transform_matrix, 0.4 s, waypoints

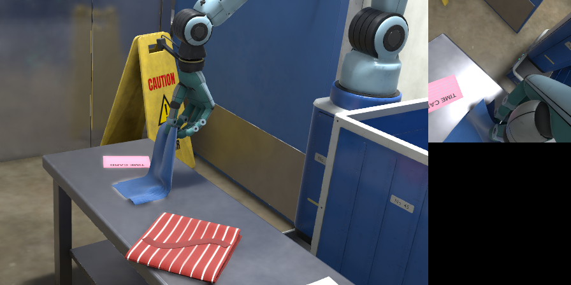R 364 582 144, -7 54 -84, 12 -83 -54, 0, tips 18 48 149, 25 64 150, 4 60 150, -15 57 144, -33 60 130. Camera -748 1299 652, 74 -56 -37, -58 -81 9
matrix: 0.991 0.119 -0.066 0.364 0.136 -0.833 0.537 0.582 0.009 -0.540 -0.841 0.144; gripper: 0.000; thumb: 0.018 0.048 0.149; index: 0.025 0.064 0.150; middle: 0.004 0.060 0.150; ring: -0.015 0.057 0.144; little: -0.033 0.060 0.130

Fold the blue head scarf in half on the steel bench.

matrix: 0.998 0.056 -0.039 0.364 0.068 -0.776 0.627 0.516 0.005 -0.628 -0.778 0.078; thumb: 0.018 0.056 0.147; index: 0.025 0.059 0.149; middle: 0.005 0.058 0.149
